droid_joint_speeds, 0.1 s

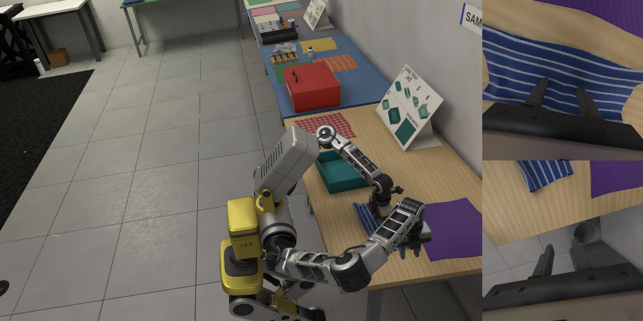R joints 137 43 -124 94 -61 86 -48, 462 -241 943, 9 0 -100, 100 -3 9, 34. L joints 118 10 -120 84 -60 70 68, 469 21 817, 3 0 -100, 10 -99 0, 53. Torso joints 228. Base. Camera 12 -1025 2006, -4 80 -59, 99 -7 -15

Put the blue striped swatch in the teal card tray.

[-0.01, 0.00, 0.00, -0.01, 0.00, 0.00, -0.01, 0.69, -0.02, 0.00, -0.02, 0.02, -0.02, -0.03, 0.02, 0.51, 0.000, 0.000, 0.000, 0.00]
